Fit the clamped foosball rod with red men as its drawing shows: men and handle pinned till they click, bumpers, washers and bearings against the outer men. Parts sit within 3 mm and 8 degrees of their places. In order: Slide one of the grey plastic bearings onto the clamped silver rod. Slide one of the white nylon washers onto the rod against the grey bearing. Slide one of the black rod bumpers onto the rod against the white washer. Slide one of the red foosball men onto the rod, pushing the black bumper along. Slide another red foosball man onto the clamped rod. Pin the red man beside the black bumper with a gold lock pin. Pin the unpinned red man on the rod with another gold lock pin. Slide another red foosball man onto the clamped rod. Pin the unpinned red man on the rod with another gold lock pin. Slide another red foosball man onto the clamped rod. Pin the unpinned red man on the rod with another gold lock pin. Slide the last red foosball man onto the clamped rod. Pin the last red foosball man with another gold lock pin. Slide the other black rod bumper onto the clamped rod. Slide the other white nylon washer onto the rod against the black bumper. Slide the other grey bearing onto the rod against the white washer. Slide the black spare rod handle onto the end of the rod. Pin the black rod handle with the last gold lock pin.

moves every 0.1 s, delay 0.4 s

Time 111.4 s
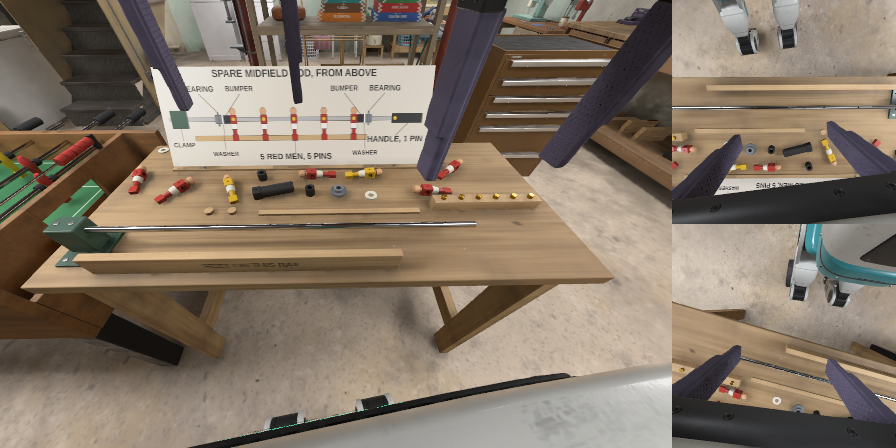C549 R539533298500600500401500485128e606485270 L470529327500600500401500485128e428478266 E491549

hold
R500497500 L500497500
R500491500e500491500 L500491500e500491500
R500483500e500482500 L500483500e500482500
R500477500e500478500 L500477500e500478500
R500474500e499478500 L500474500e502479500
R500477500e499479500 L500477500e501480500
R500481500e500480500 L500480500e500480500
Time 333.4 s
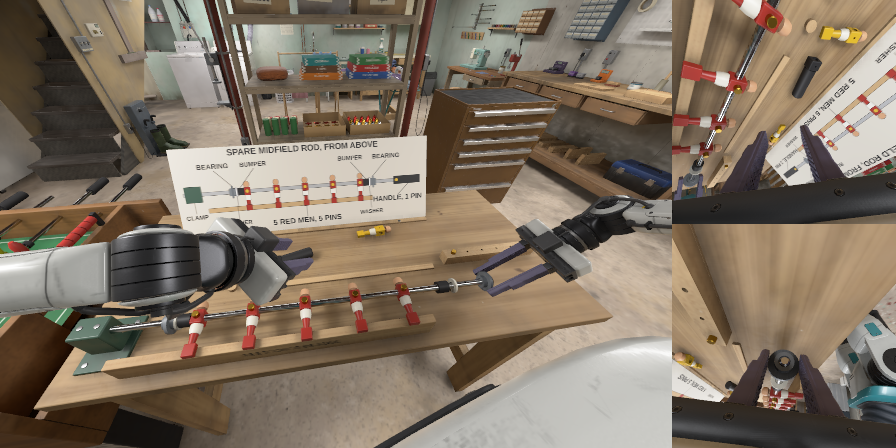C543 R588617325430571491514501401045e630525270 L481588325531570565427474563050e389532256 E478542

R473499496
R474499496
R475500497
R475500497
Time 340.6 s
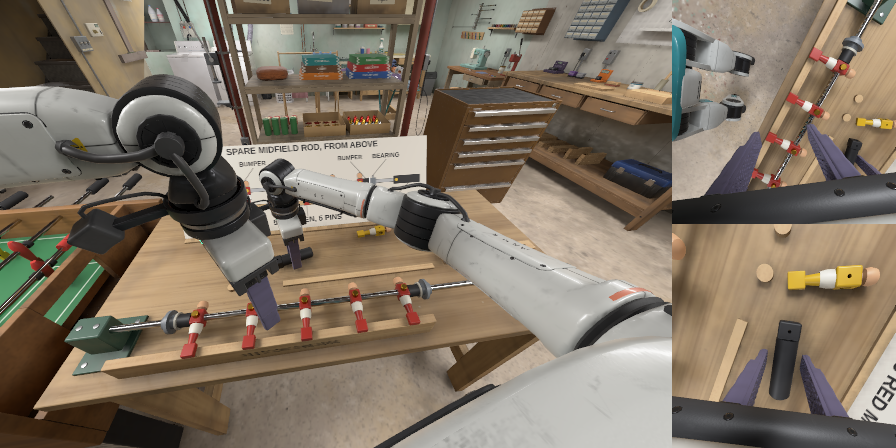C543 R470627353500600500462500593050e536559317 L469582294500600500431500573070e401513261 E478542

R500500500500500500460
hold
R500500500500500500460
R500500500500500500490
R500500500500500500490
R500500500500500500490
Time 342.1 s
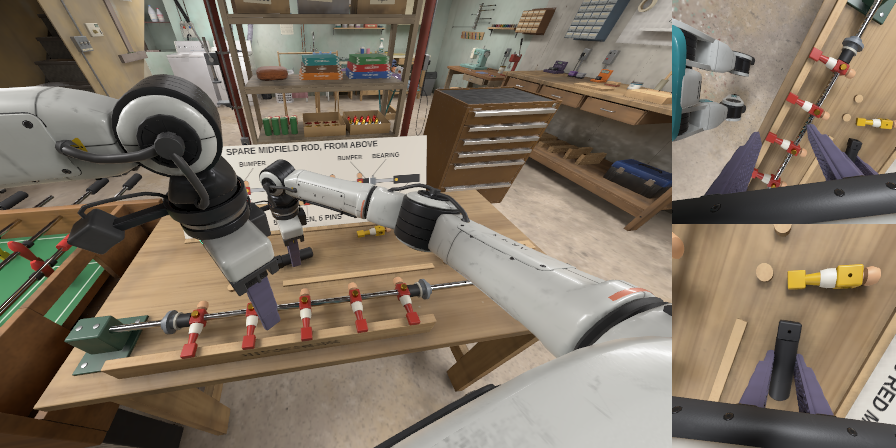C543 R470628353500600500462500593029e536559317 L469582294500600500431500573070e401513261 E478542

R538483494499502501500
R551491491499503500500e554508504
R559495490499503500500
R562497489499503500500 L500500500
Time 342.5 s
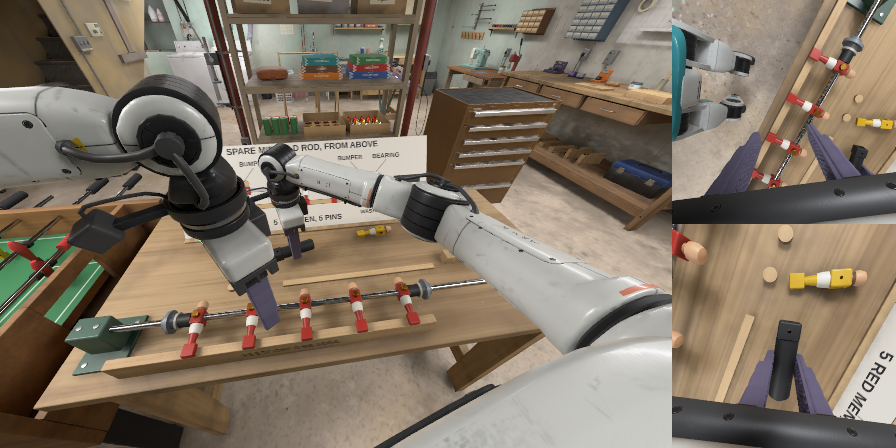C543 R473618353500600501463499593029e539556319 L469582294500600500431500573070e401513261 E478542

R563497489498503499500
R562497489499503499500
R562496489499504500500
R562496489499504500500
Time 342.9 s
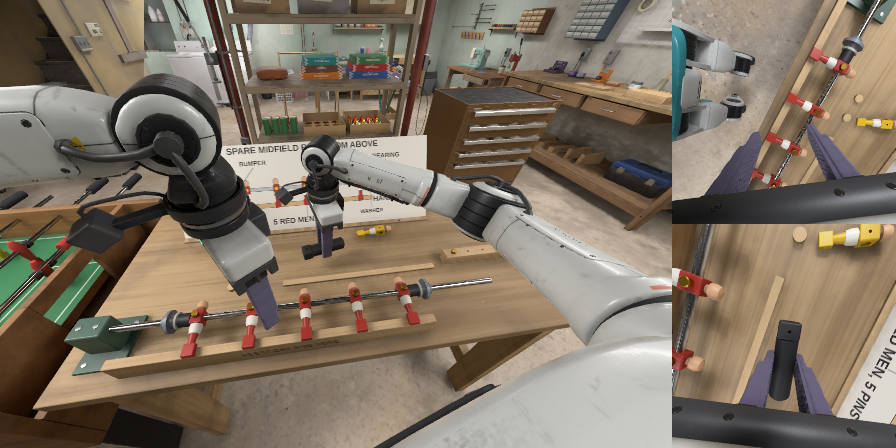C543 R496613349499600501466499594029e562558321 L469582294500600500431500573070e401513261 E478542

R562497489499503499500
R562497489499503499500
R563496490499503500500
R563496490499503500500
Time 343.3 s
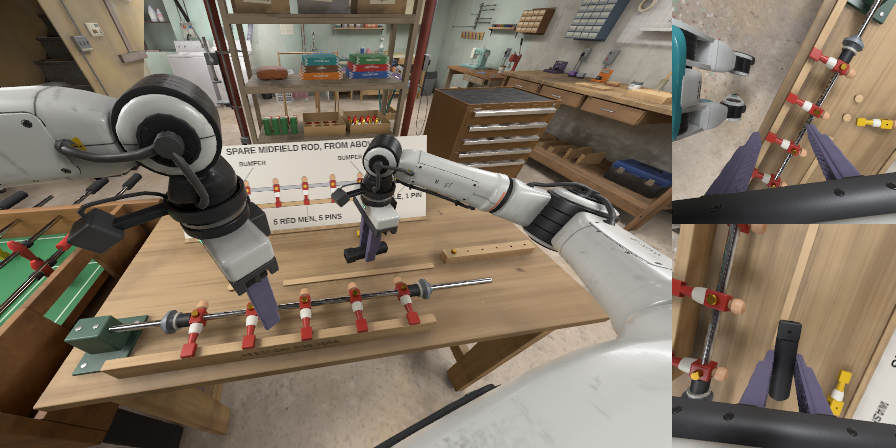C543 R520612345499600501471499596029e589557314 L469582294500600500431500573070e401513261 E478542

R562497489499503500500
R561496490499503500500
R561496490499503500500
R562496490500503499500
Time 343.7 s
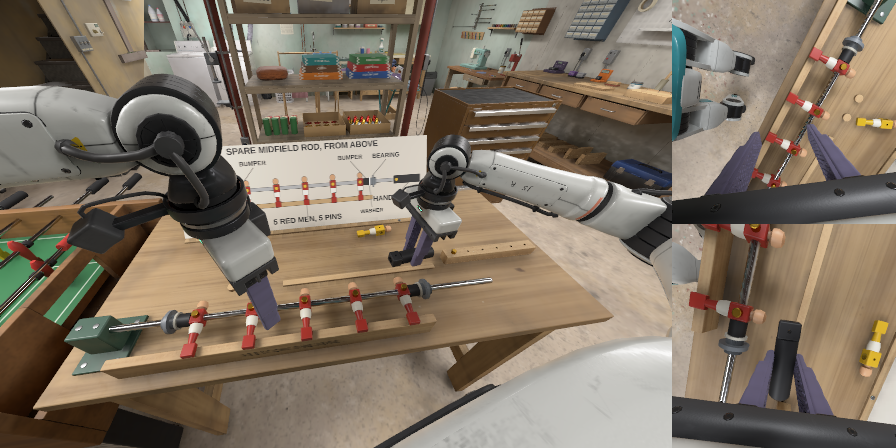C543 R551610339499600501476499597029e612551300 L469582294500600500431500573070e401513261 E478542

R562496489500503499500
R560496489500504500500
R557497491500504500500
R547503492
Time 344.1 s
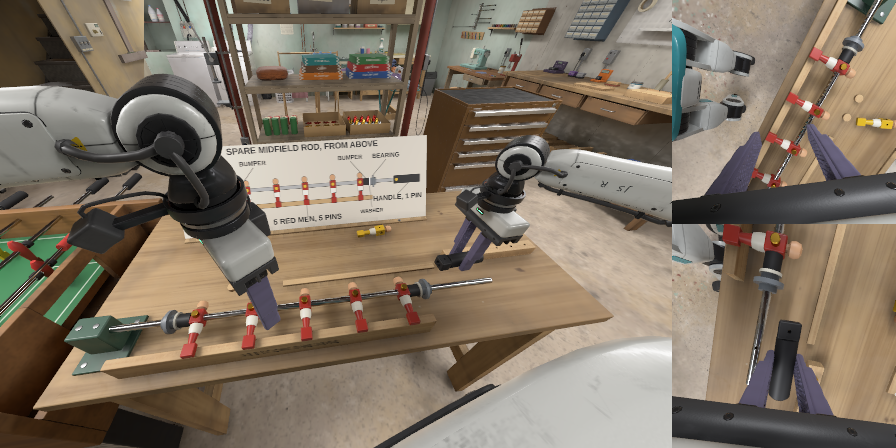C543 R578609334498600500480500598029e627539280 L469582294500600500431500573070e401513261 E478542

R534509493499501499500e502494486
R517516496500501499500e501500495
R503520498e500502502
R497517498
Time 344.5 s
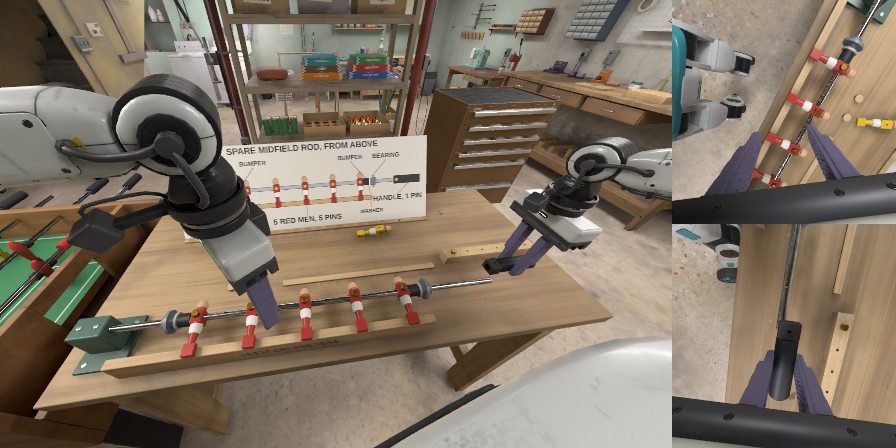C543 R604607330498600500485500599029e632526262 L469582294500600500431500573070e401513261 E478542

R497511499
R498505500
hold
hold
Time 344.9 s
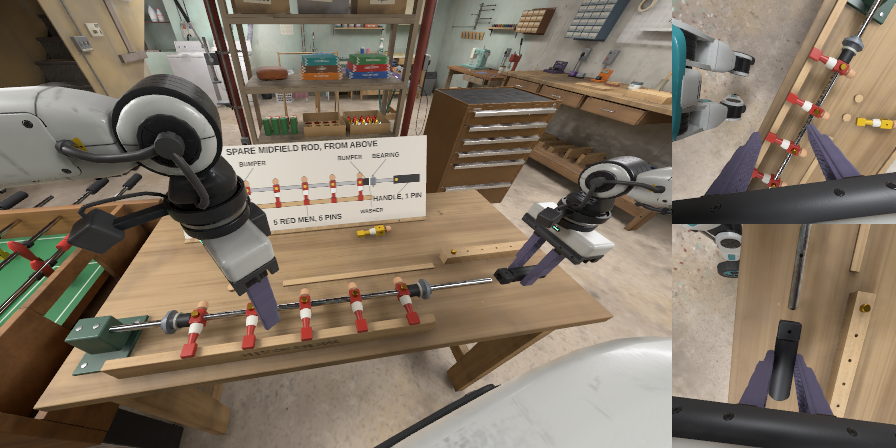C543 R610615328498600500486500599029e632525259 L469582294500600500431500573070e401513261 E478542

hold
R498500500
R497499500500501500500
R497499500
R497500499
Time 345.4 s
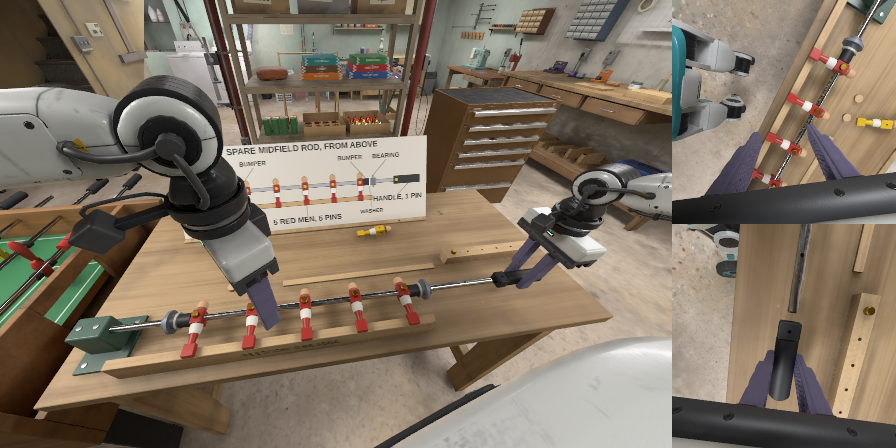C543 R609617328499600500486500599029e632526260 L469582294500600500431500573070e401513261 E478542

R495500499
R493499499
R492499499
R491500499
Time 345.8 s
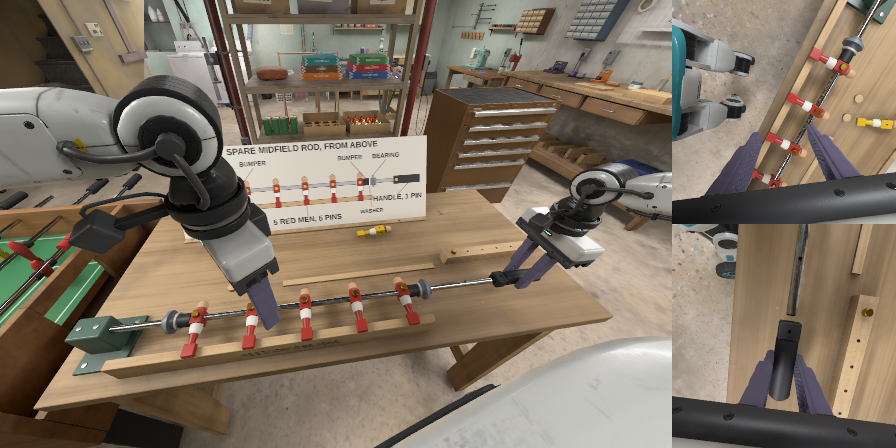C543 R608617328499600500487500599029e632526260 L469582294500600500431500573070e401513261 E478542

R487500498500500501500
R481500497
R474500496
R469500496
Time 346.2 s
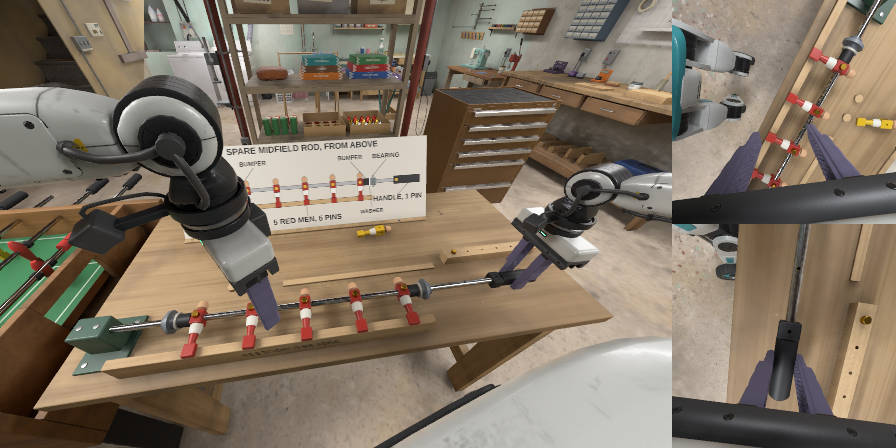C543 R605617327499600500487500599029e632526261 L469582294500600500431500573070e401513261 E478542

R472499496
R478500497
R486500498
R493500499
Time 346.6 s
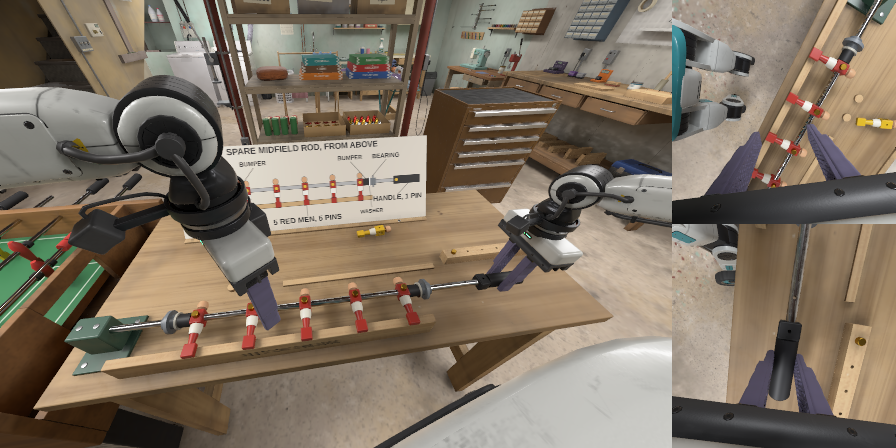C543 R596617326498600500487500599029e632527263 L469582294500600500431500573070e401513261 E478542

hold
hold
R500499500
hold
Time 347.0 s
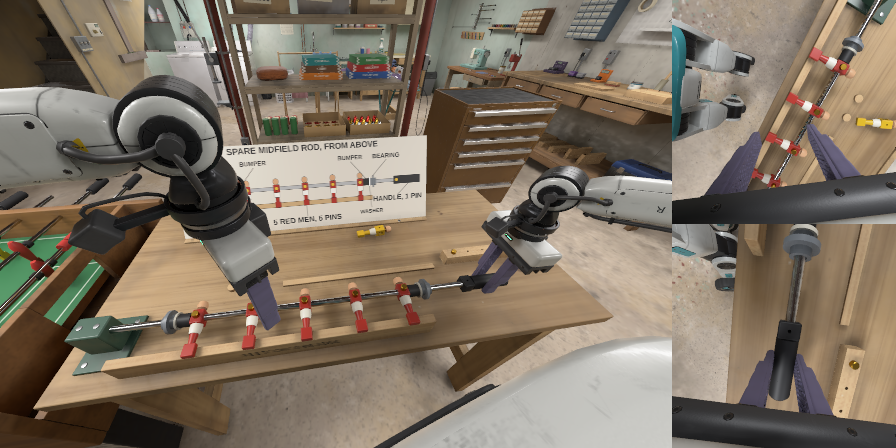C543 R587617325498600500487500599029e631529266 L469582294500600500431500573070e401513261 E478542

R500500500500500500521
hold
hold
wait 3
R500499500
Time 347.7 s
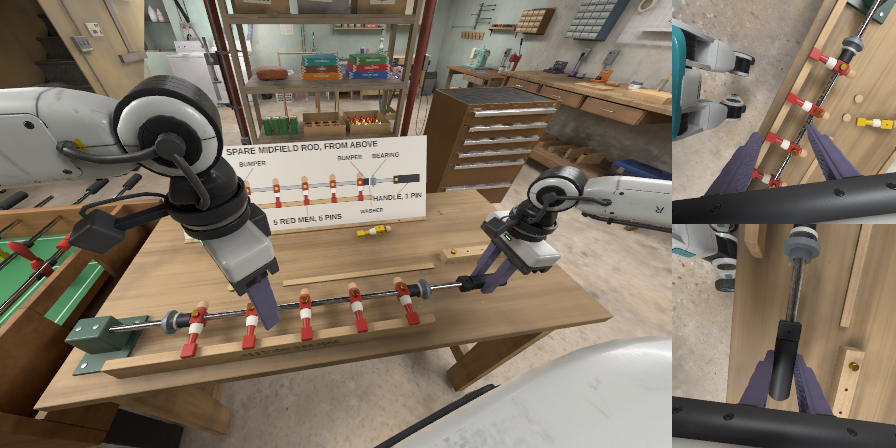C543 R587617325498600500487500599029e631529267 L469582294500600500431500573070e401513261 E478542

R500495500
R500489500
R500480501
R499474504500498500480
